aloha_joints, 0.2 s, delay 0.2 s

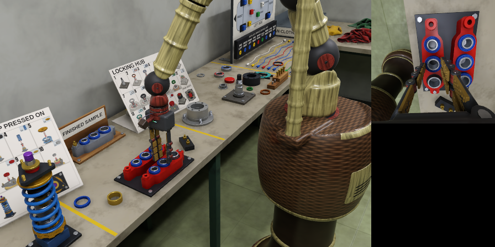R joints -55 22 34 96 0 27 131, 331 437 80, 0 1 -100, 97 25 0, 39. Torso joints 259. Base. Camera -576 1043 799, 69 -54 -48, -64 -77 -5
[-0.966, 0.389, 0.591, 1.677, 0.004, 0.473, 2.279, 0.30, 0.259, 0.000, 0.000, 0.000]

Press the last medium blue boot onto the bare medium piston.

[-0.965, 0.395, 0.594, 1.674, 0.004, 0.467, 2.278, 0.27, 0.259, 0.000, 0.000, 0.000]
